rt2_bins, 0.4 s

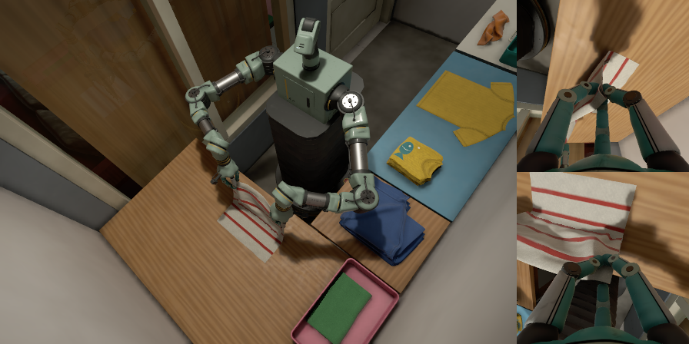R 541 -25 942, 17 26 -95, -27 -92 -29, 0, tips 0 -6 147, 6 2 149, -9 6 148. L 536 245 942, 21 -7 -97, 52 85 5, 0, tips 0 4 148, 9 -8 147, -5 -4 148. Base. Camera 754 613 2204, -23 -42 -88, -68 72 -16

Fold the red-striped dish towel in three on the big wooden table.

0 106 128 128 128 128 128 172 128 128 128 128 128 128 128 128 128 106 128 127 128 128 128 178 128 128 128 128 128 128 128 128 128 150 128 128
